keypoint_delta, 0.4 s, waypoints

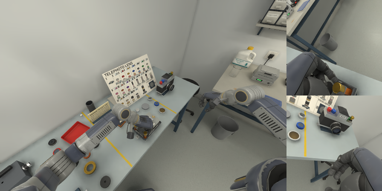R 344 509 410, 0 100 0, -28 0 96, 21, tips 14 29 124, 23 64 125, 7 65 125, -10 40 66, -21 39 60. L 14 628 321, 0 100 0, -98 0 -19, 11, tips 16 -27 124, 16 -61 126, 7 -45 71, -9 -41 63, -22 -40 57. Base. Camera 701, 0 71 71, 100 0 0

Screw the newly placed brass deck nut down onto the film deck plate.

R500500500t500500500i500500501m500500500r500500500l500501499 L500500500510500502490500498t497489498i502511498m500500500r500500500l500500500 B500500500
